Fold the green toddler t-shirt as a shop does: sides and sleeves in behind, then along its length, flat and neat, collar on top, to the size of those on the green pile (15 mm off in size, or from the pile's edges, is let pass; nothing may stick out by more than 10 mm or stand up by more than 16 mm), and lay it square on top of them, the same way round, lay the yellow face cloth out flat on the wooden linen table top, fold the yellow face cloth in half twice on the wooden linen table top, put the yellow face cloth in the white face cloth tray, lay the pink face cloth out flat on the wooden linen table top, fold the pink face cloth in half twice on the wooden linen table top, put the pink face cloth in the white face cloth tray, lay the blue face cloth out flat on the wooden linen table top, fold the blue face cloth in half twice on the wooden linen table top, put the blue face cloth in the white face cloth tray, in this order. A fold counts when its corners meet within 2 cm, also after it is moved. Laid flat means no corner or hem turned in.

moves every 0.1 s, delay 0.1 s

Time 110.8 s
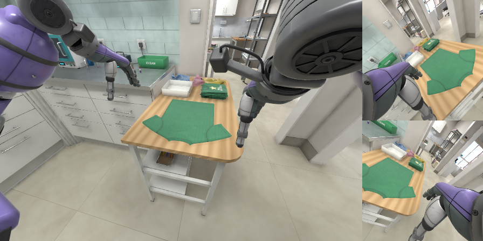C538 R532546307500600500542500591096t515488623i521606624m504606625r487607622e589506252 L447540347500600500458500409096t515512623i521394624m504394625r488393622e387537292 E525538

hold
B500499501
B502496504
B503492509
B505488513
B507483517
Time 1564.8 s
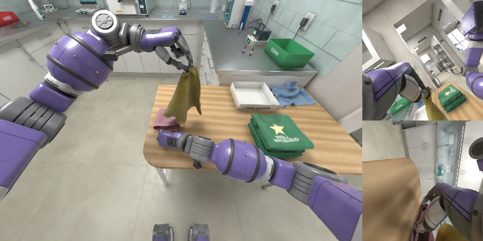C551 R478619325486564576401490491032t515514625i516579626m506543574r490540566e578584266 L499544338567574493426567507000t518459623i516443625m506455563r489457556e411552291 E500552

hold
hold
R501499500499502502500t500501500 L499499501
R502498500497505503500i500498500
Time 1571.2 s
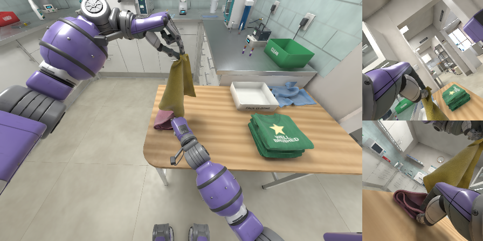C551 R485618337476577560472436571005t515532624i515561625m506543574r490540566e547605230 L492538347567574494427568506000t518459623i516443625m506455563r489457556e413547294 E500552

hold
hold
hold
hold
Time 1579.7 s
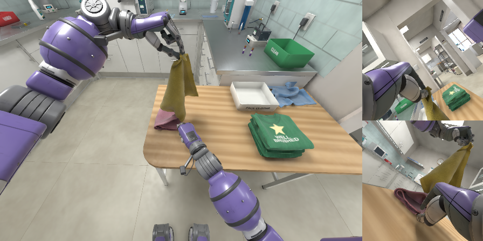C551 R493618328474575561470434569005t515532624i516561625m507543575r490540566e557603223 L492538347568574494427568506000t518459623i516443625m506455563r489457556e413547294 E500552

R510496486502500499500t501497500i500503500
R511495488502500499500t501496500i500504500
R511496488503500498500t500497500i500503500
R511496488503501498500t500495500i500505500 L500500500
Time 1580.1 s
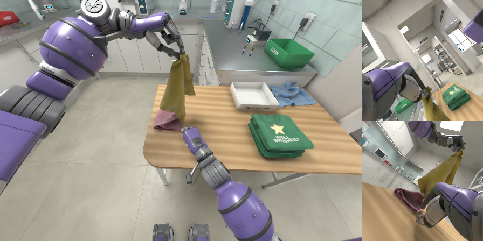C551 R498616322474573563469432566011t515528624i515565625m507543575r490540566e561602215 L492538347568574494427568506000t518459623i516443625m506455563r489457556e413547294 E500552

R510496489
R506497493501500499500
hold
R500500500
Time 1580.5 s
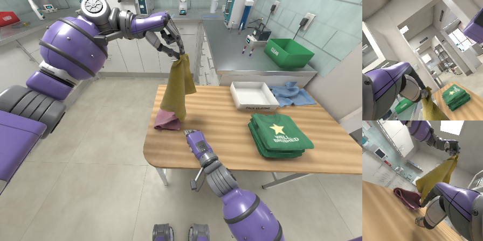C551 R501615318476572565468431564017t515524624i515569625m507543575r490540566e563600210 L492538347568574494427568506000t518459623i516443625m506455563r489457556e413547294 E500552

hold
hold
hold
L502501497
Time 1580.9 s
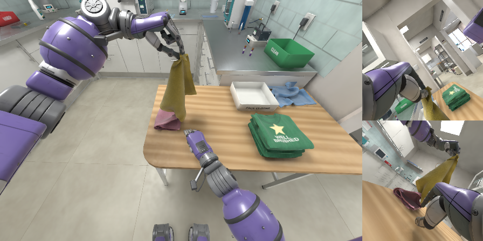C551 R501615318476572565468431564017t515524624i515569625m507543575r490540566e563600210 L492538347567574494427568506000t518459623i516443625m506455563r489457556e413547294 E500552

L504502495
L505503492
L506503491
L507505490501501500500e495503497
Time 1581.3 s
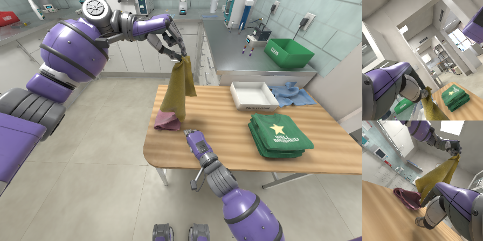C551 R501615318476572565468431565017t515524624i515569625m507543575r490540566e563600210 L494539344567574494427568506000t518459623i516443625m506455563r489457556e412549293 E500552

L507506491
L506507491
L506507491
L505509492
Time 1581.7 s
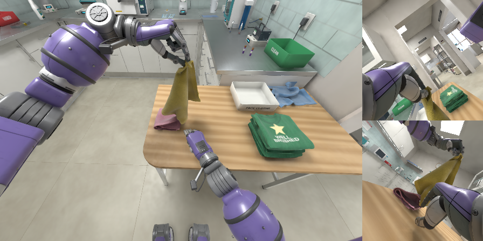C551 R501615318476572565468431565017t515524624i515569625m507543575r490540566e563600210 L496541341567574494427568507000t518459623i516443625m506455563r489457556e411550292 E500552

L504509493
L503510494
L502511494
L502510495500500501500
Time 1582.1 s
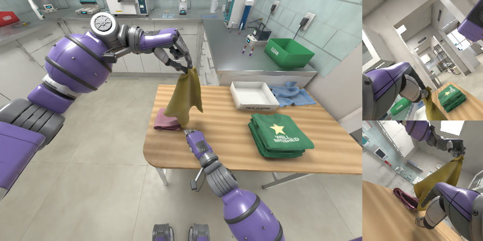C551 R501615318476572565468431565017t515524624i515569625m507543575r490540566e563600210 L498545338567574494427568507000t518459623i516443625m506455563r489457556e410553290 E500552

L501510497
L501509498
L500508498
L500505498
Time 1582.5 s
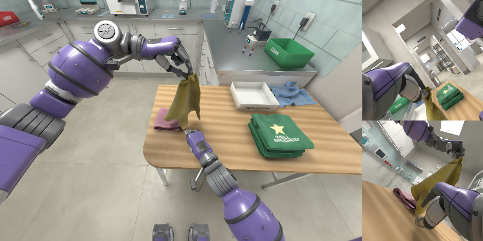C551 R501615318476572565468431565017t515524624i515569625m507543575r490540566e563600210 L498549336567574494426567507000t518459623i516443625m506455563r489457556e409556289 E500552

hold
hold
hold
hold
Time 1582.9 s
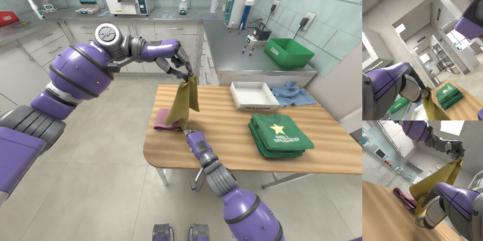C551 R501615318476572565468431565017t515524624i515569625m507543575r490540566e563600210 L498550336567574494426567507000t518459623i516443625m506455563r489457556e409556289 E500552

hold
hold
hold
hold
